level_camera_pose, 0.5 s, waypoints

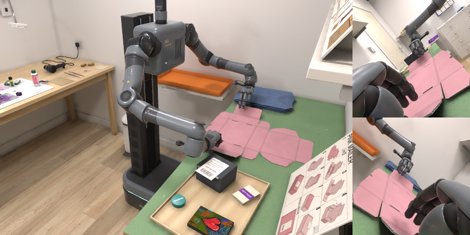R 171 696 988, 32 85 41, 51 -52 69, 35, tips 17 21 124, 26 72 124, 6 72 125, -13 40 67. L 392 695 1394, -17 86 -48, 30 51 81, 35, tips 17 -21 123, 26 -72 125, 6 -72 124, -13 -40 67. Base. Camera 741, 0 49 87, 100 -1 0
R543674497532585541551448569035t500500500i500500500m500500500r500500500 L598674598483586452530551581035t500500500i500500500m500500500r500500500 B500500500

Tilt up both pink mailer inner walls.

R543674497532585541551448569028t501501500i500494500m500493500 L598674599483586452530551581028t499499500i499509500m500507500
